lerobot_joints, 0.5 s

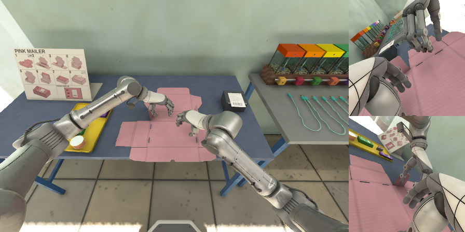R joints 17 26 -37 129 23 -68 13, 540 -49 88, 22 20 -95, 68 67 30, 53, tips 13 16 134, 25 86 135, 6 86 135, -11 86 131. L joints 47 37 -44 94 83 -62 -35, 650 60 69, 2 -15 -99, -12 98 -15, 54, tips 13 -16 134, 25 -85 135, 6 -86 135, -11 -86 131. Torso joints 734. Base. Head 0 48. Camera 135 0 630, 67 0 -75, 0 -100 0
{"right_j1.pos": 16.9, "right_j2.pos": 25.7, "right_j3.pos": -36.7, "right_j4.pos": 128.7, "right_j5.pos": 23.3, "right_j6.pos": -67.8, "right_j7.pos": 13.0, "right_grip.pos": 52, "right_thumb_x.pos": 12.9, "right_thumb_y.pos": 15.9, "right_thumb_z.pos": 134.2, "right_index_x.pos": 24.6, "right_index_y.pos": 85.7, "right_index_z.pos": 135.2, "right_middle_x.pos": 6.5, "right_middle_y.pos": 85.5, "right_middle_z.pos": 135.0, "right_ring_x.pos": -11.2, "right_ring_y.pos": 86.3, "right_ring_z.pos": 131.3, "left_j1.pos": 46.9, "left_j2.pos": 36.5, "left_j3.pos": -44.2, "left_j4.pos": 94.3, "left_j5.pos": 83.4, "left_j6.pos": -61.7, "left_j7.pos": -34.9, "left_grip.pos": 52, "left_thumb_x.pos": 12.9, "left_thumb_y.pos": -15.5, "left_thumb_z.pos": 133.6, "left_index_x.pos": 25.2, "left_index_y.pos": -85.2, "left_index_z.pos": 135.1, "left_middle_x.pos": 6.5, "left_middle_y.pos": -85.5, "left_middle_z.pos": 135.2, "left_ring_x.pos": -11.2, "left_ring_y.pos": -85.9, "left_ring_z.pos": 131.3, "t1.pos": 733.5, "forward.pos": 0.0, "left.pos": 0.0, "turn_left.pos": 0.0, "pan.pos": 0.0, "tilt.pos": 47.9}

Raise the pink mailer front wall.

{"right_j1.pos": -4.1, "right_j2.pos": 12.0, "right_j3.pos": -45.7, "right_j4.pos": 131.2, "right_j5.pos": -18.3, "right_j6.pos": -61.6, "right_j7.pos": 22.6, "right_grip.pos": 52, "right_thumb_x.pos": 13.0, "right_thumb_y.pos": 15.3, "right_thumb_z.pos": 133.8, "right_index_x.pos": 24.6, "right_index_y.pos": 85.2, "right_index_z.pos": 135.2, "right_middle_x.pos": 6.5, "right_middle_y.pos": 85.6, "right_middle_z.pos": 135.0, "right_ring_x.pos": -11.1, "right_ring_y.pos": 85.9, "right_ring_z.pos": 131.3, "left_j1.pos": 47.8, "left_j2.pos": 33.1, "left_j3.pos": -51.1, "left_j4.pos": 92.3, "left_j5.pos": 76.1, "left_j6.pos": -63.6, "left_j7.pos": -32.3, "left_grip.pos": 52, "left_thumb_x.pos": 13.0, "left_thumb_y.pos": -15.4, "left_thumb_z.pos": 133.5, "left_index_x.pos": 25.3, "left_index_y.pos": -85.4, "left_index_z.pos": 135.2, "left_middle_x.pos": 6.5, "left_middle_y.pos": -85.6, "left_middle_z.pos": 135.2, "left_ring_x.pos": -11.1, "left_ring_y.pos": -86.0, "left_ring_z.pos": 131.3, "t1.pos": 733.1, "forward.pos": -0.1, "left.pos": 0.1, "turn_left.pos": 0.0, "pan.pos": 0.2, "tilt.pos": 47.9}
